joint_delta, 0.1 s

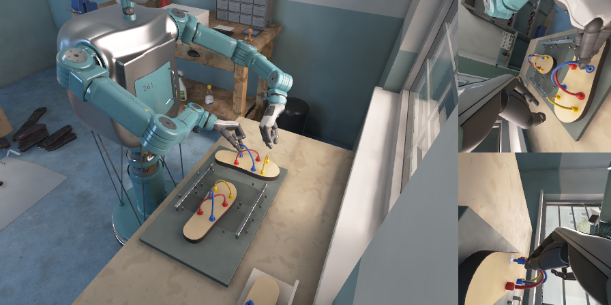R joints 73 4 -114 102 -8 -82 52, 462 69 86, 72 -26 -65, 49 85 20, 0, tips 16 39 126, 17 54 126, 6 44 67. L joints 72 29 -68 77 92 -56 -72, 587 75 151, 39 -10 -92, 18 98 -4, 9, tips 15 -30 124, 15 -64 126, 7 -44 74. Torso joints 297. Base. Camera 806 -745 817, -33 68 -65, 89 46 3

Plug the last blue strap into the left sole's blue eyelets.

R496499498492496505502500t500512497i501490497m500500500 L500500500500500500500499t500501500i500499500m500500500
